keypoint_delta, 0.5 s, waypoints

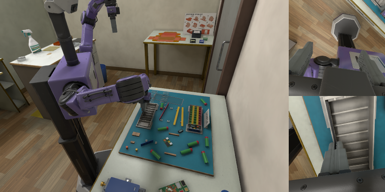R -37 673 780, 0 100 0, 96 0 -29, 2. L -197 229 1033, 0 100 0, 19 0 -98, 94. Base. Camera 723, -3 59 81, 100 5 0

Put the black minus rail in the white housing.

R500499500460500512540500488 L500500500 B500500500
